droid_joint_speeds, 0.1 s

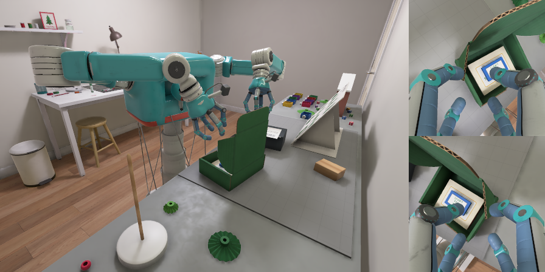R joints 89 68 -73 108 -78 57 -19, 504 -160 218, 26 46 -85, -15 -85 -51, 47, tips 0 -30 123, 29 0 123, 0 30 123, -30 0 123. L joints 79 49 -54 110 -101 76 9, 489 75 224, 33 -41 -85, 29 -81 50, 47, tips 0 30 123, 30 0 123, 0 -30 123, -30 0 123. Torso joints 383. Base. Camera 901 -561 464, -67 60 -43, 66 75 2

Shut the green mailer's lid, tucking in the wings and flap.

[-0.02, 0.03, 0.01, 0.03, -0.01, -0.03, -0.02, 0.63, 0.000, 0.000, 0.000, 0.000, 0.000, 0.000, 0.000, 0.000, 0.000, 0.000, 0.000, 0.000, 0.00, 0.01, -0.01, 0.05, -0.04, 0.00, 0.02, 0.63, 0.000, 0.000, 0.000, 0.000, 0.000, 0.000, 0.000, 0.000, 0.000, 0.000, 0.000, 0.000, 0.000, 0.000, 0.000, 0.00]
